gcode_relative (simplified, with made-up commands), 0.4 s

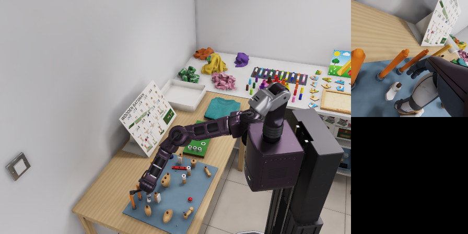R 548 -213 67, 0 0 -100, 5 -100 0, 56, tips 13 5 105, 20 73 105, 5 74 105, -9 34 55, -18 33 49. Base. Camera 392 758 1335, -1 -77 -63, -99 8 -8

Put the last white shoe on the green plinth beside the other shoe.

G91 G1 X3.0 Y1.0 Z-11.4 A-0.4 B0.3 C-1.5 S55.6
